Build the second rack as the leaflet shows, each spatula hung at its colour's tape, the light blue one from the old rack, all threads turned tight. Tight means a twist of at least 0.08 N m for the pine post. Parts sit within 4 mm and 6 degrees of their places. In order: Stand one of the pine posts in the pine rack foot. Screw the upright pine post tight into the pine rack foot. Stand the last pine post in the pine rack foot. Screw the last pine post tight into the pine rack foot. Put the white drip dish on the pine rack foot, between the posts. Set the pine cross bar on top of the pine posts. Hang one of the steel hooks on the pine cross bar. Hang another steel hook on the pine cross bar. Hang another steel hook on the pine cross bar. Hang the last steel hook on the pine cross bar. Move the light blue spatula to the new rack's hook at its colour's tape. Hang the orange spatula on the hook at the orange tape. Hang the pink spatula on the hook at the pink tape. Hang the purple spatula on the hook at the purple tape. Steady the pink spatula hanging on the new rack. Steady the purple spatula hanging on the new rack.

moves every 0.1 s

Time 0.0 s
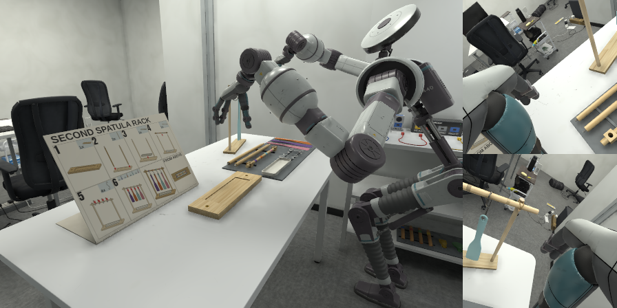C517 R558520637500600500424500565119t521486652i530630654m506630655e659485700 L501548507500600500576500435119t521513652i530370654m506370654e591562434

hold
R500498500 L500498500
R500494500e496507500 L500495500e499497501
R500490500e494510500 L500490500e499493502
R500486500e495505499 L500485500e499489502
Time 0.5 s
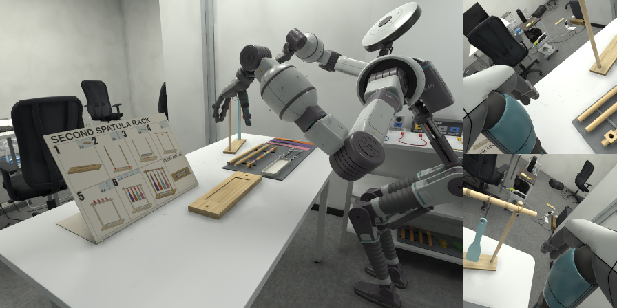C517 R558517637500600500424499566119t521486652i530630654m506630655e657487700 L501545507500600500576500435119t521513652i530370654m506370654e590560435

R501482499e496499498 L501481500e499485501
R501478499e496496497 L501478500e499482501
R500474500e496493496 L500474500e498479501
R500472500e496491496 L499472500e497477501
R500476500e498489496 L500476500500500500500e499479500
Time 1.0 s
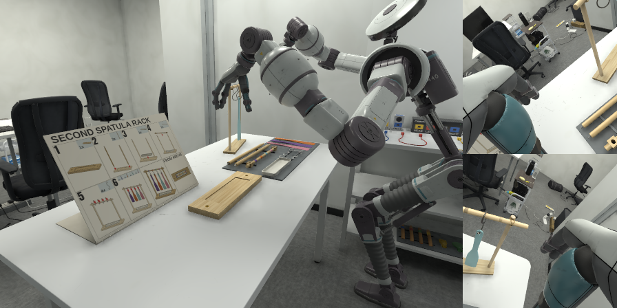C517 R559503636499600500424500566119t521486652i530630654m506630655e655485698 L501532507500600500576500435119t521513652i530370654m506370654e589549436

R500479500501500501500e499488497 L500480500e500481500
R500480500e499487497 L500480500e500482500
R500479499e499487496 L500478499e499481500
R500480500e498487496 L500479500e500482500
R500478500e499486496 L500479500e500481501
